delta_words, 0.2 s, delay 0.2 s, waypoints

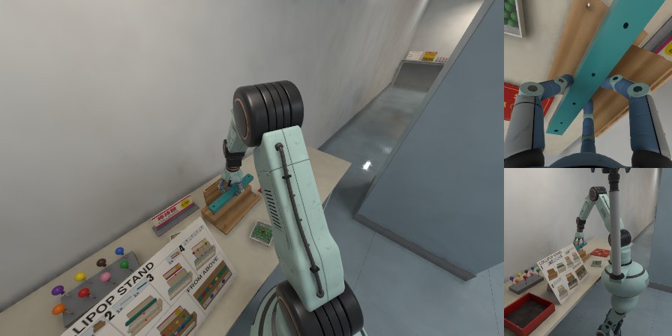R -98 595 566, -12 99 10, -78 -15 61, 43, tips 0 -34 147, 24 14 146, -23 14 146. Base. Camera 760, 0 63 77, 100 0 0

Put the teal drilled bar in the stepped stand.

R up 1 cw 1 close 15t500509497i500495499m502494498 B500539500
